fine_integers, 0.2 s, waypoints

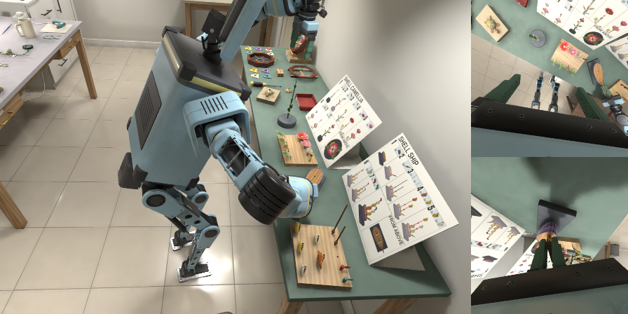R 387 -345 83, 61 49 -62, -79 48 -39, 10. L 504 81 443, 0 0 -100, 0 -100 0, 110. Base. Camera -170 -936 890, 30 69 -66, 94 -33 8
38730,-34454,8319,-12687,18503,823,1003,50370,8108,44276,31390,22,42,11000,0,0,0

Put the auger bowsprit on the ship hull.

39055,-34201,7918,-12644,18526,793,0,50390,8104,44257,31387,19,34,11000,4,1,1
